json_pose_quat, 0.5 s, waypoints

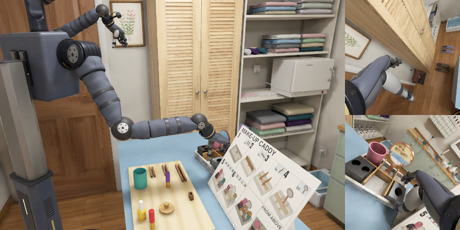R 361 -697 96, 3 -5 -100, 80 -59 5, 73, tips 15 3 124, 24 91 125, 6 91 126, -10 40 65, -22 39 60. L 591 41 576, 0 0 -100, -100 0 0, 96, tips 15 12 123, 21 -106 124, 4 -106 125, -13 -107 122, -28 -104 102. Base. Camera -603 -1008 632, 82 47 -32, 49 -87 -3
{"right": {"position": [0.361, -0.697, 0.096], "rotation": [0.027, 0.893, 0.449, 0.002], "gripper": 0.073, "thumb": [0.015, 0.003, 0.124], "index": [0.024, 0.091, 0.125], "middle": [0.006, 0.091, 0.126], "ring": [-0.010, 0.040, 0.065], "little": [-0.022, 0.039, 0.060]}, "left": {"position": [0.591, 0.041, 0.576], "rotation": [0.000, 0.707, -0.707, 0.000], "gripper": 0.096, "thumb": [0.015, 0.012, 0.123], "index": [0.021, -0.106, 0.124], "middle": [0.004, -0.106, 0.125], "ring": [-0.013, -0.107, 0.122], "little": [-0.028, -0.104, 0.102]}, "base": [0.000, 0.000, 0.000]}

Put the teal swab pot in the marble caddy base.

{"right": {"position": [0.271, -0.607, 0.126], "rotation": [0.018, 0.720, 0.694, -0.001], "gripper": 0.076, "thumb": [0.015, 0.001, 0.124], "index": [0.024, 0.092, 0.125], "middle": [0.006, 0.093, 0.126], "ring": [-0.010, 0.040, 0.066], "little": [-0.021, 0.039, 0.059]}, "left": {"position": [0.590, 0.041, 0.577]}}
